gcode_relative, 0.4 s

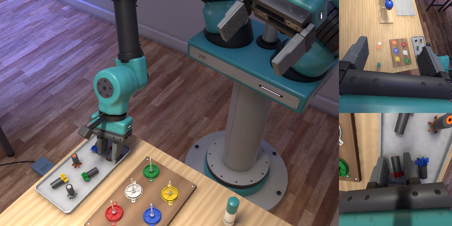R 695 -65 35, 38 14 -91, 35 -94 1, 30. L 617 242 472, 85 -16 -51, -17 -98 3, 94. Camera 1012 425 769, -52 -45 -72, -66 76 0

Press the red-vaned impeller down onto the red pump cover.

T1 G91 G1 X-2.4 Y-0.3 Z0.0 A1.6 B-4.2 C-0.1 S29.9
